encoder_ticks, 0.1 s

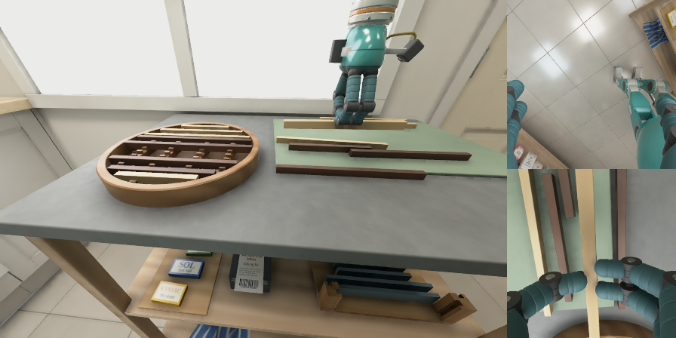R joints 78 116 -83 132 -82 69 85, 276 -424 93, -1 -1 -100, -60 80 0, 6, tips 0 -13 129, 12 11 130, -12 11 131. L joints 61 101 -18 110 -64 115 -52, 320 403 312, 0 -1 -100, 0 -100 1, 126, tips 0 75 145, 12 -74 147, -12 -74 147. Torso joints 480. Base. Head -46 33. Camera 170 -64 196, 59 -61 -54, -72 -70 0
2938,3369,1098,3545,1115,2833,3012,6,0,-13,129,12,11,130,-12,11,131,2741,3194,1846,3300,1318,3352,1453,126,0,75,145,12,-74,147,-12,-74,147,480,0,0,2048,1526,2418

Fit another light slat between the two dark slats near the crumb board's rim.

2956,3242,1143,3535,1099,2872,3141,0,0,-8,126,12,7,128,-12,7,129,2740,3195,1846,3300,1318,3351,1452,126,0,75,145,12,-74,147,-12,-74,147,480,0,0,2048,1527,2418
